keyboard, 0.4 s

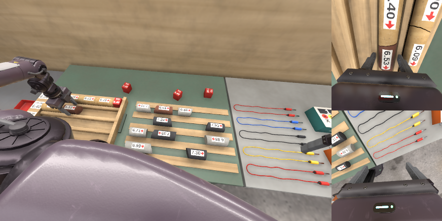R 487 396 89, 0 100 0, 90 0 -44, 110. L -540 605 407, 0 100 0, 12 0 99, 63. Base. Head 26 57. Camera 653, 0 84 54, 100 0 0

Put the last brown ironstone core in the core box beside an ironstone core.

L> d9 r48
